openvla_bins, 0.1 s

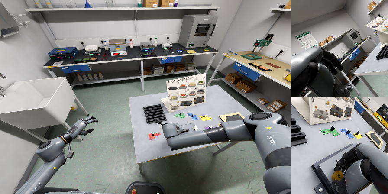R 206 267 724, -1 71 71, 82 -40 41, 18, tips 16 29 123, 25 64 124, 6 62 123, -14 43 56. L -343 186 637, 29 14 94, -35 93 -3, 46, tips 17 -15 123, 26 -78 125, 6 -78 125, -13 -40 67. Base. Head 3 45. Camera 751, 0 -71 -70

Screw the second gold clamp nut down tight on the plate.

128 128 128 128 149 149 6 128 128 128 128 128 128 128 128 128 128 128 128 128 128 128 128 128 128 123 128 128 128 128 128 128 128 128 128 128 128 128 128 128 128 128 128
